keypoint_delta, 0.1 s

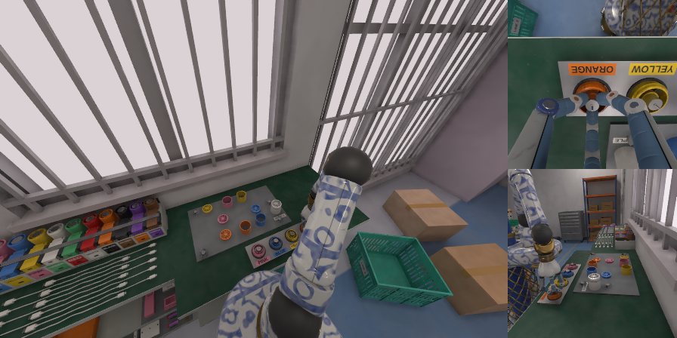R 268 759 473, 0 100 0, -99 0 10, 15, tips 0 -15 146, 13 7 146, -14 8 146. Base. Camera 1548, 0 63 77, 100 0 0

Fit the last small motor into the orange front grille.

R500499500505500500496500501t500499500i501500500m499500500 B500500500
